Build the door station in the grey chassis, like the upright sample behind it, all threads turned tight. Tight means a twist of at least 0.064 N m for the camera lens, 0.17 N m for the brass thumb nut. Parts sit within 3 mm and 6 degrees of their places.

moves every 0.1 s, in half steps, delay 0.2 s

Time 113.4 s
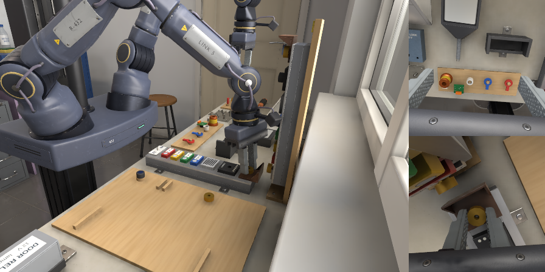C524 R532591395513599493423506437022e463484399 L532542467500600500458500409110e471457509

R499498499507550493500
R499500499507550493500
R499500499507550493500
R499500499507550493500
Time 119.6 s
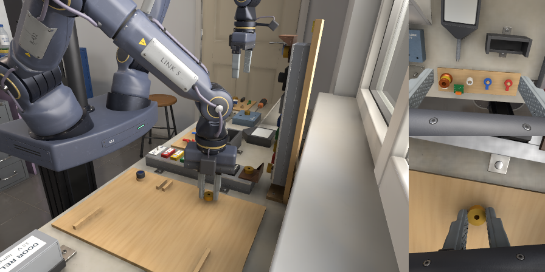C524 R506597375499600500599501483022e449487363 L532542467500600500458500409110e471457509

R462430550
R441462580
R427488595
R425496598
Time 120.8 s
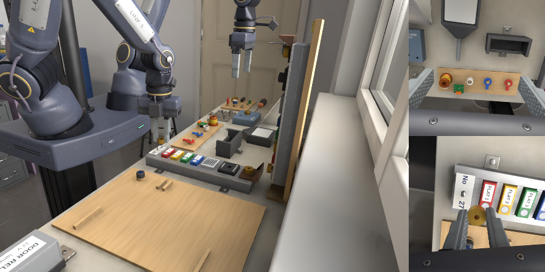C524 R471583421500600500599500483022e436464384 L532542467500600500458500409110e471457509

R497514503
hold
hold
hold
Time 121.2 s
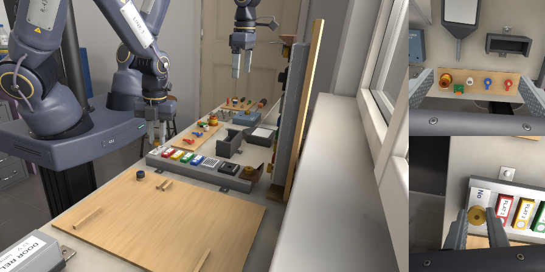C524 R468587425499600500599501483022e439465388 L532542467500600500458500409110e471457509

R499500499
R499504499
R499510499
R499512499
R497510500
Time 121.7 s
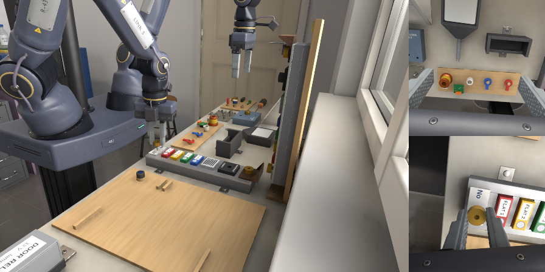C524 R468588425499600500599501483022e440465388 L532542467500600500458500409110e471457509

R499508501e510508496
R499508501
hold
R499498499
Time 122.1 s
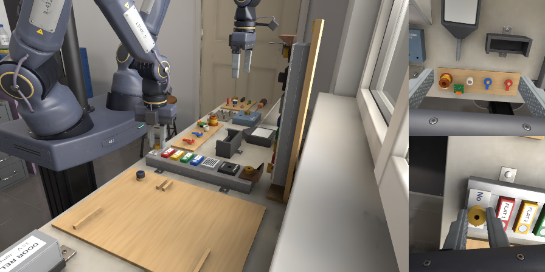C524 R468590425499600500599501483022e442466389 L532542467500600500458500409110e471457509

hold
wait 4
R499500501500544500500
R499502501499590499500
R499502501499610499500
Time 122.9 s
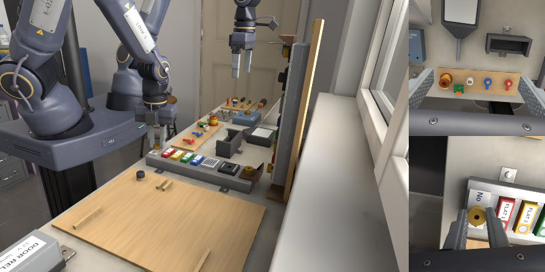C524 R468590425499600500599501483022e442467388 L532542467500600500458500409110e471457509

R499502501500614500500
R499502501500614500500
R499502501500614500500
R500502500500614500500
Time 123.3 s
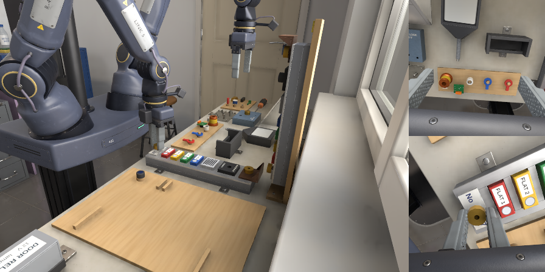C524 R468590425500600500564500423022e440464396 L532542467500600500458500409110e471457509

R500502500500616500500
R500502500500616500500
R500502500500614500500
R500502500500614500500
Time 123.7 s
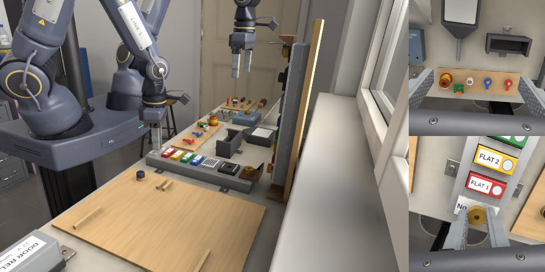C524 R468590425500600500487500401022e438461405 L532542467500600500458500409110e471457509

R500502500500614500500
R500502500499614499500
R500502500499610499510
R499502499500574500507
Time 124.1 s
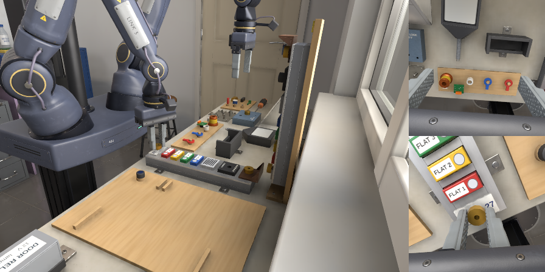C524 R468590425500600500419500441022e436460414 L532542467500600500458500409110e471457509

R499502499500524500500
R499502499499460499500
R499502499499410499500
R497500500500384500500
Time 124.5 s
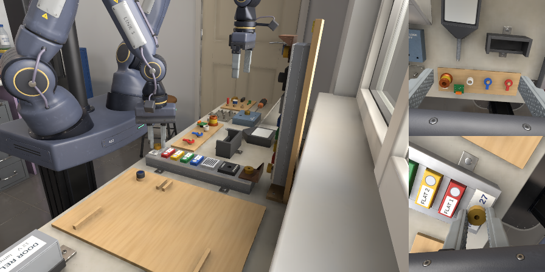C524 R468590425500600500401500488022e435460421 L532542467500600500458500409110e471457509

R497498500500380500500
R497498500500384500500
R497498500500384500500
R500498500500380500500
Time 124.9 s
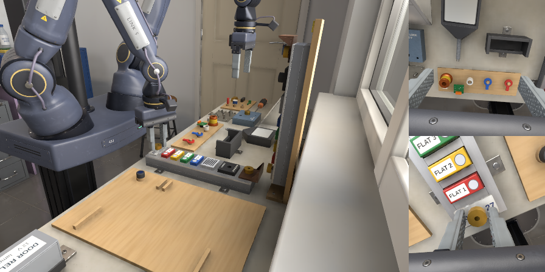C524 R468590425500600500434500425029e437461413 L532542467500600500458500409110e471457509

R500500500500380500500
R497500500500382500500
R497500500500384500500
R497498500500382500500
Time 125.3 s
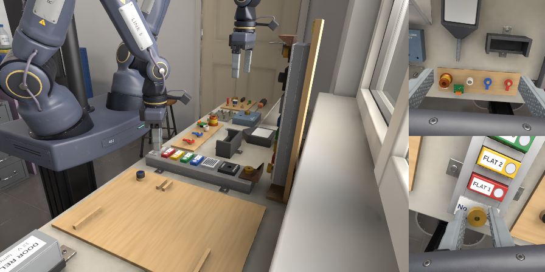C524 R468590425500600500514500401029e439462403 L532542467500600500458500409110e471457509

R497500500500382500500
R499500499500384500500
R497500500500380500500
R499498501500382500500
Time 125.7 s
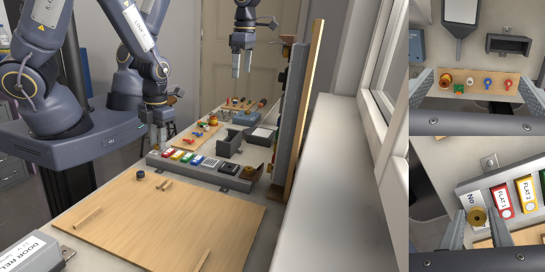C524 R468590425500600500583500444029e441465394 L532542467500600500458500409110e471457509

R497498500500382500500
R499500499500384500500
R499500499500380500500
R497500500500380500500
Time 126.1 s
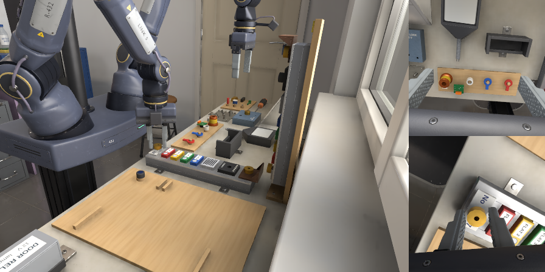C524 R468590425500600500597501526029e443469385 L532542467500600500458500409110e471457509

R497498500501382499500
R497498500500382500500
R500500500500388500488
R500500500500426500500
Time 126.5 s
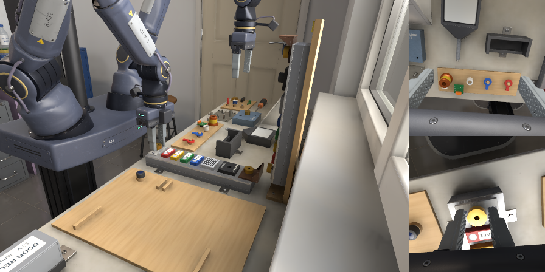C524 R468590425500600500544500590029e445474378 L532542467500600500458500409110e471457509

R497500500500468500500
hold
hold
hold
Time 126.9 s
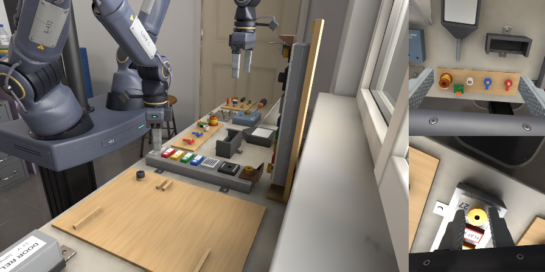C524 R468590425500600499491501600024e446477373 L532542467500600500458500409110e471457509

hold
R499500499500500500492
R499500499500508500500
R497500500500548500500
R497500500500590500500
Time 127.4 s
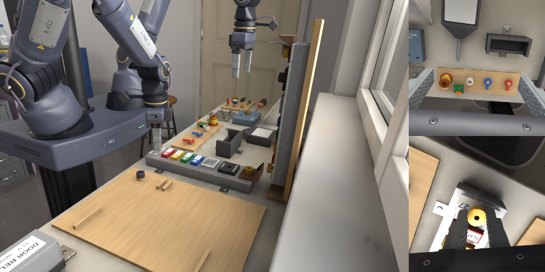C524 R468590425500600500491500600022e446477373 L532542467500600500458500409110e471457509

R497500500500612500500
R497500500500620500500
R497500500500620500500
R497500500500616500500
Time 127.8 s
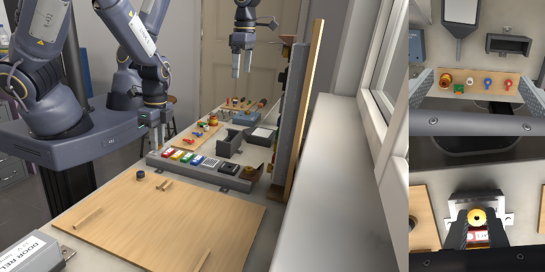C524 R468590425500600500553500585022e445474378 L532542467500600500458500409110e471457509

R499500501500616500500
R499500501500616500500
R499500501500620500500
R499500501500620500500
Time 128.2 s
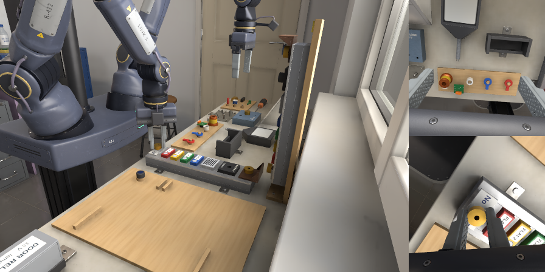C524 R468590425499600500599501517022e443469385 L532542467500600500458500409110e471457509

R499500501500620500500
R499500501500618500500
R499500501500618500500
R499500501500620500500
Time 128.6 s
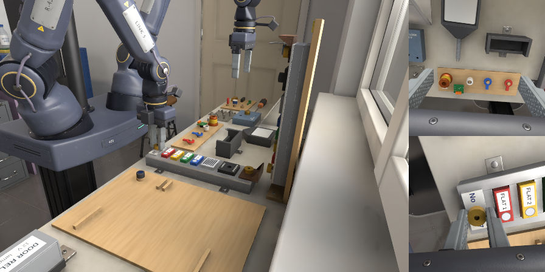C524 R468590425500600500578500437022e441465394 L532542467500600500458500409110e471457509

R499500501500620500500
R499500501500616500500
R500500500500618500500
R500500500500618500500e494496537
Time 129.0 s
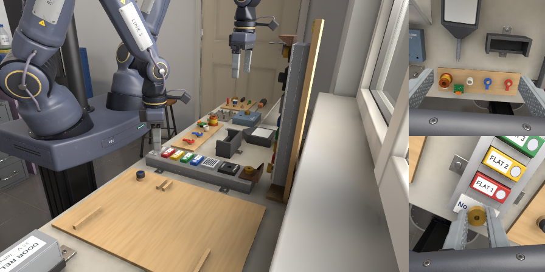C524 R468590425500600500503500400022e439462403 L532542467500600500458500409110e471457509

R500500500500618500500
R500500500500618500500
R500500500500616500500
R500500500500610500510
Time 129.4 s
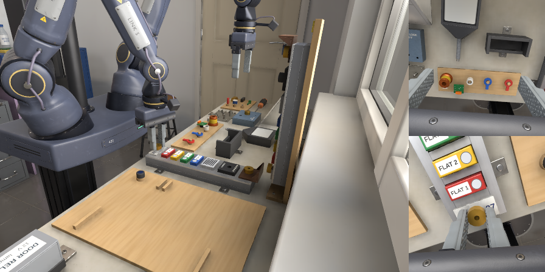C524 R468590425500600500427500432022e437461412 L532542467500600500458500409110e471457509

R500500500500572500507
R500500500500526500500
R499500499500460500500
R496500499500410500500
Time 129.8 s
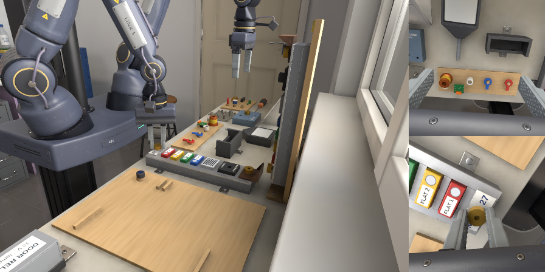C524 R468590425500600500401500489026e435461420 L532542467500600500458500409110e471457509

R497498500500386500500
R497498500500382500500
R497500500500382500500
R497500500500380500500
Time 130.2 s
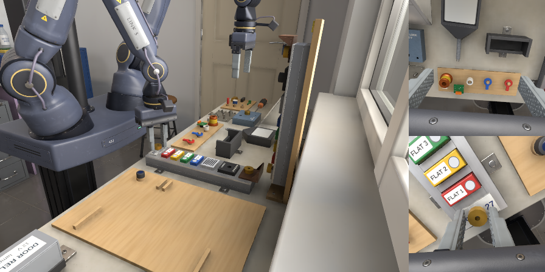C524 R468590425500600500426500433029e436461415 L532542467500600500458500409110e471457509

R497498500500382500500
R497498500501382499500
R499500499500382500500
R499500499500384500500
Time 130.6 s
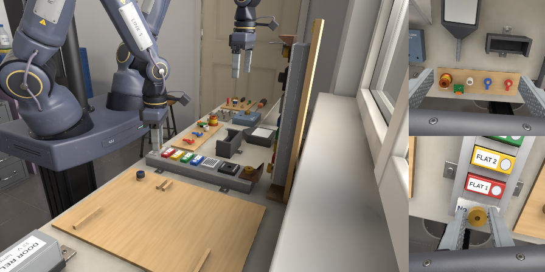C524 R468590425500600500503500400029e439462405 L532542467500600500458500409110e471457509

R499498501500384500500
R497498500500382500500
R497500500500382500500
R499500499500384500500
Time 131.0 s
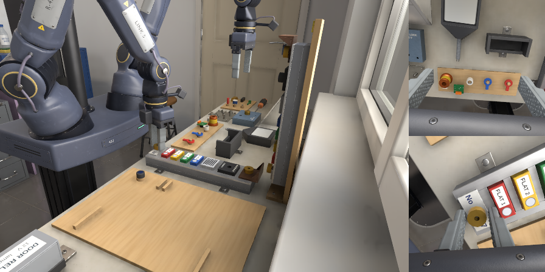C524 R468590425500600500577500436029e441464395 L532542467500600500458500409110e471457509

R499500499500382500500
R497498500501382499500
R497500500501382499500
R497500500500382500500
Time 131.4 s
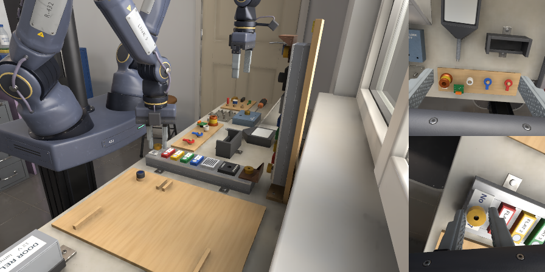C524 R468590425499600500599501515029e443468387 L532542467500600500458500409110e471457509

R499500501500382500500
R500498500500380500500
R499498499500384500500
R497500500499390499488
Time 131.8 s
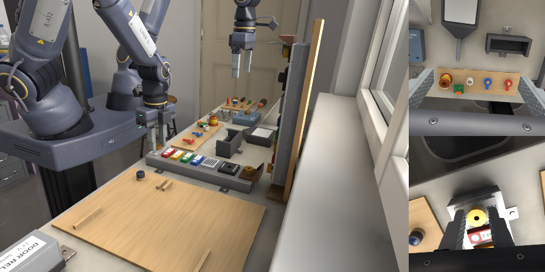C524 R468590425499600500553500585029e445473379 L532542467500600500458500409110e471457509

R497500500501428499500
R499500501501468499500
hold
hold
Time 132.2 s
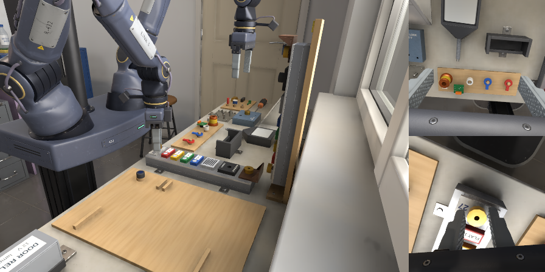C524 R468590425500600500492500600027e447477373 L532542467500600500458500409110e471457509

hold
R499498499500500500492
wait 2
R497498500500548500500
R497498500500596500500
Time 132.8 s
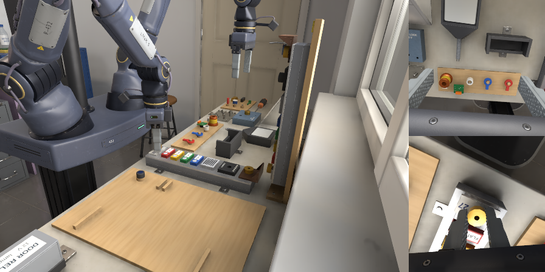C524 R468590425500600500490500600022e446478373 L532542467500600500458500409110e471457509

R497498500499618501500
R497498500499616501500
R497498500500620500500
R497498500500620500500
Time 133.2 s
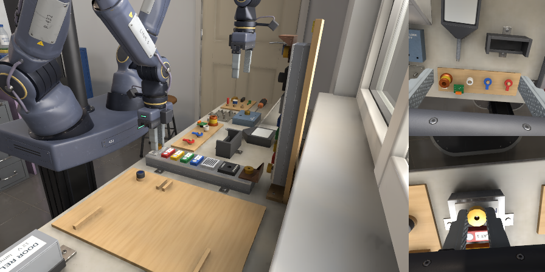C524 R468590425500600500552500586022e445474377 L532542467500600500458500409110e471457509

R499498501500618500500
R499500501500618500500
R499500501500620500500
R499498501500620500500
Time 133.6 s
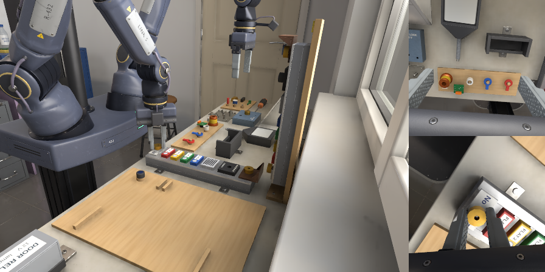C524 R468591425500600500598500517022e443469385 L532542467500600500458500409110e471457509

R499500501501620501500
R499500501501618501500
R499500501500618500500
R499500501500618500500
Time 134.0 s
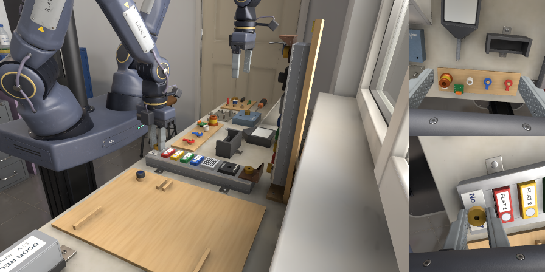C524 R468591425500600500577500437022e441465393 L532542467500600500458500409110e471457509

R499500501500618500500
R499500501500618500500
R500500500500616500500
R500500500500618500500
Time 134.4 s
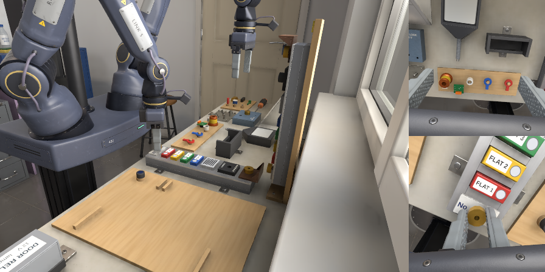C524 R468591425500600500503500400022e439462403 L532542467500600500458500409110e471457509

R500500500500616500500
R500500500500618500500e494498539
R500500500500618500500
R500500500500610500510
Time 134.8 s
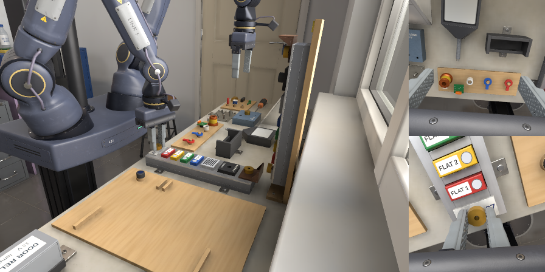C524 R468591425500600500427500432022e437461412 L532542467500600500458500409110e471457509

R500500500500574500507
R500500500500524500500
R496500499500460500500
R496498499500410500500
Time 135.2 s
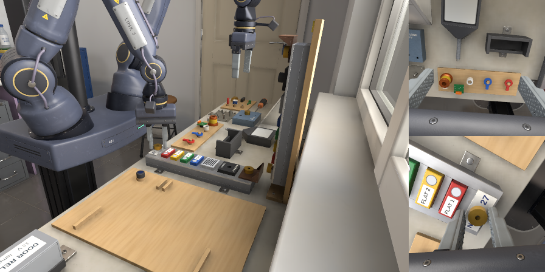C524 R468591425500600500401500489032e435461420 L532542467500600500458500409110e471457509

R497498500500386500500
R497498500500382500500
R497500500500384500500
R497500500500382500500
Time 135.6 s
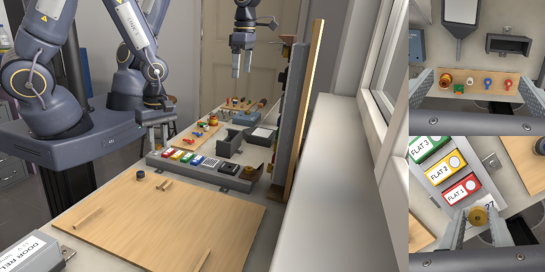C524 R468591425500600500426500432029e437461414 L532542467500600500458500409110e471457509

R499498499500384500500
R499498499501384499500
R497500500501380499500
R497500500500382500500
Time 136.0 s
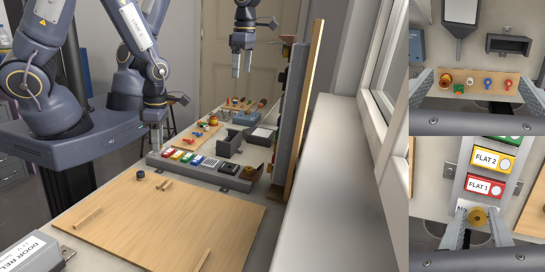C524 R468590425500600500502500400029e439462405 L532542467500600500458500409110e471457509

R497500500499384499500
R499498499499382499500
R497500500500384500500
R499500501500382500500
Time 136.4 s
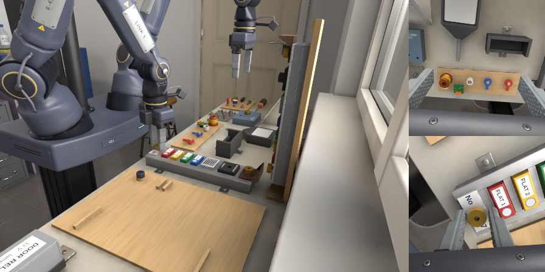C524 R468591425500600500577500436029e441465395 L532542467500600500458500409110e471457509

R499500499500380500500
R499498499500382500500
R497498500500382500500
R497500500500382500500
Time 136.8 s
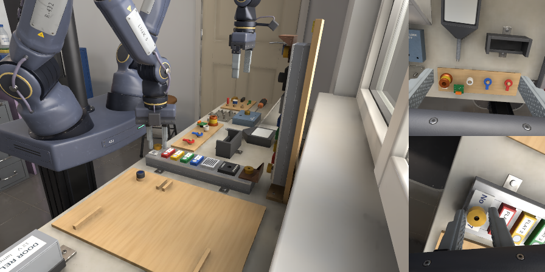C524 R468591425499600500599501516029e443468387 L532542467500600500458500409110e471457509

R497500500500384500500
R500498500501382499500
R499498501501382499500
R497500500500388500488
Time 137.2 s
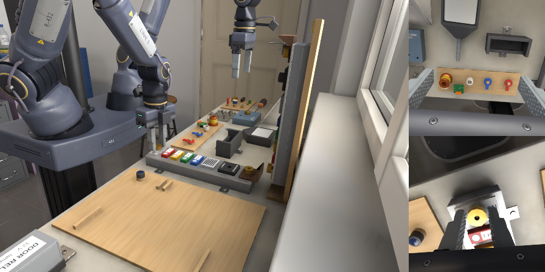C524 R468591425499600500553501585029e445473379 L532542467500600500458500409110e471457509

R497500500500428500500
R500500500500468500500
hold
hold
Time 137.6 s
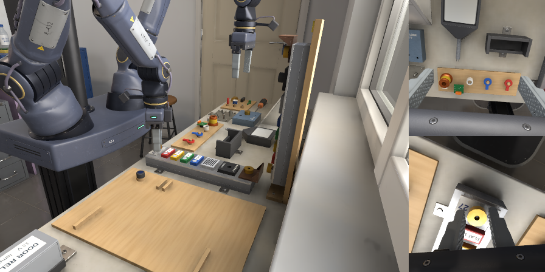C524 R468591425500600500492500600029e447478373 L532542467500600500458500409110e471457509

R497498500
hold
R497498500500500500492
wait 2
R497498500500548500500
R497498500500594500500
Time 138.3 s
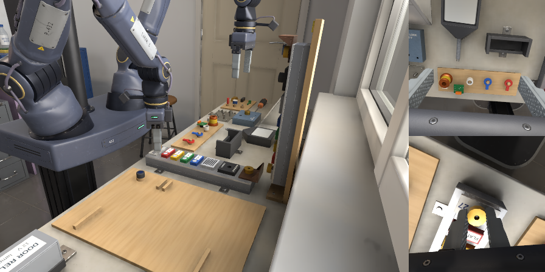C524 R468591425500600500491500600022e447478373 L532542467500600500458500409110e471457509

R497498500500616500500e494478525
R497498500500620500500
R497498500500618500500
R497498500500620500500
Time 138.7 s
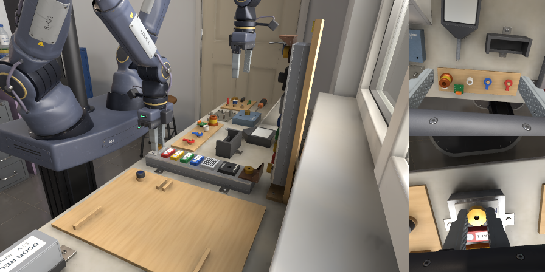C524 R468591425500600500552500586022e446475377 L532542467500600500458500409110e471457509

R499498501500620500500
R499498501500618500500
R499498501500616500500
R499498501500620500500
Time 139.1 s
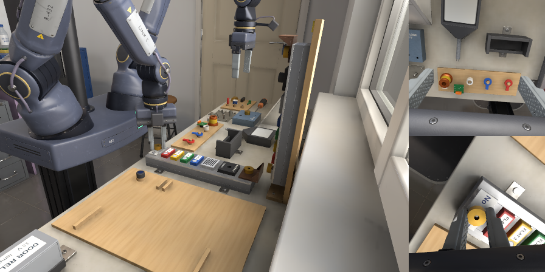C524 R468591425500600500599500517022e444470384 L532542467500600500458500409110e471457509

R499498501500618500500
R499498501500616500500
R499498501500620500500
R499498501500618500500
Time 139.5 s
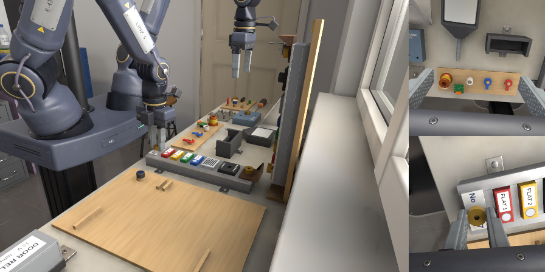C524 R468591425500600500577500437022e442465392 L532542467500600500458500409110e471457509

R500498500501618501500
R500498500501620501500
R500500500500618500500
R500500500500618500500
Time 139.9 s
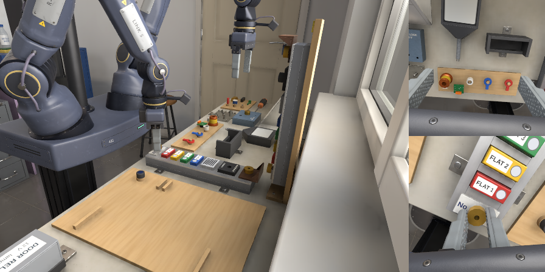C524 R468591425500600500503500400022e440463402 L532542467500600500458500409110e471457509

R500500500500618500500
R500500500500618500500
R500500500500618500500
R500500500500610500510
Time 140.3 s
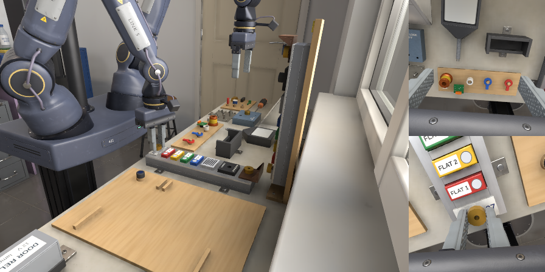C524 R468591425500600501427500432022e438461411 L532542467500600500458500409110e471457509

R499500499500572500507
R499498499500522500500
R499500499499460501500
R497500500500410500500
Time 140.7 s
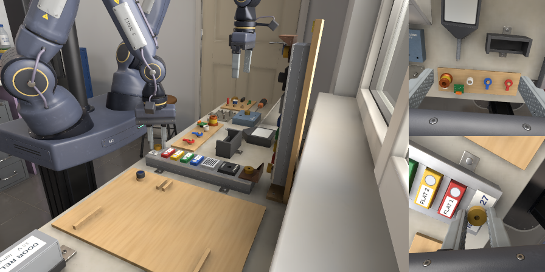C524 R468591425501600501401501489031e436461420 L532542467500600500458500409110e471457509

R497500500500386500500e511502448
R496498499500382500500
R499498499499380499500
R497498500500382500500
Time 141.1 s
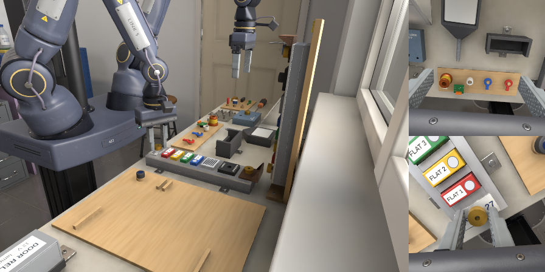C524 R468591425500600500426500433029e437461414 L532542467500600500458500409110e471457509

R497500500500380500500
R499500499501384499500
R497498500500382500500
R497498500500382500500
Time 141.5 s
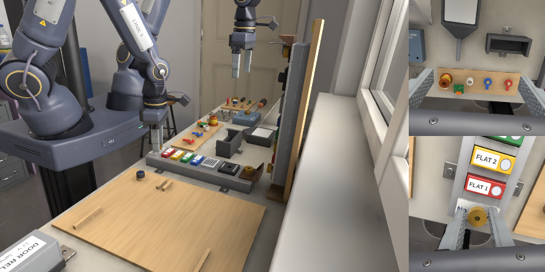C524 R468591425500600500503500400029e439462404 L532542467500600500458500409110e471457509

R499500501500380500500
R499500499500384500500
R499500499500384500500
R497498500500382500500
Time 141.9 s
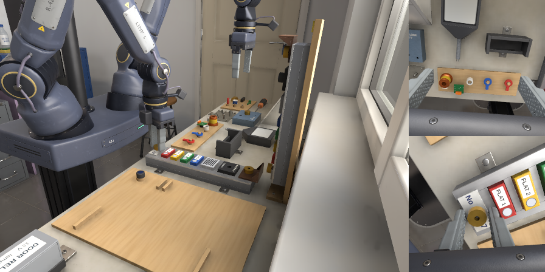C524 R468591425499600500577501436029e442465394 L532542467500600500458500409110e471457509

R497498500501382499500
R497500500501384499500
R497500500500382500500
R499500501499380499500
